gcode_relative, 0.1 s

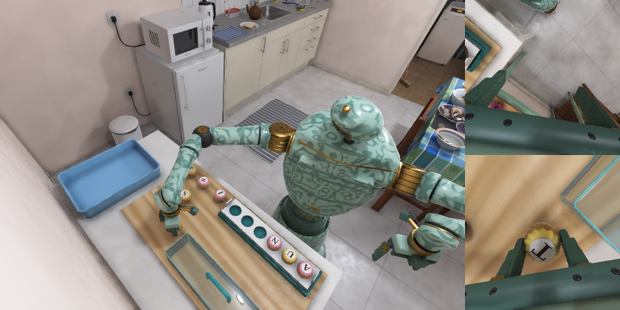R 525 -499 869, 1 -1 -100, 82 57 1, 52. L 381 243 1023, 0 0 -100, -21 98 0, 110. Base. Camera 860 -144 1770, -64 -25 -72, -41 91 5

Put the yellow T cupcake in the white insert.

T1 G91 G1 X-2.3 Y5.6 Z19.4 A0.2 B0.1 C1.5 S51.6
